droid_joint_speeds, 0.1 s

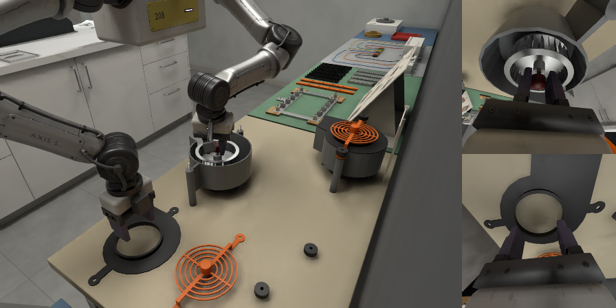R joints 46 80 -94 119 55 -54 51, 285 -420 61, -1 -1 -100, 1 100 -1, 60. L joints 60 -10 -97 87 -113 98 29, 316 -148 123, -7 20 -98, -94 -34 0, 27. Torso joints 500. Base. Camera 711 -693 535, -45 71 -54, 85 53 -1

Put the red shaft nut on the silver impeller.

[0.00, 0.00, 0.00, 0.00, -0.01, 0.00, 0.01, 0.37, -0.04, 0.00, -0.05, -0.04, -0.04, -0.05, -0.01, 1.00, 0.000, 0.000, 0.000, 0.00]
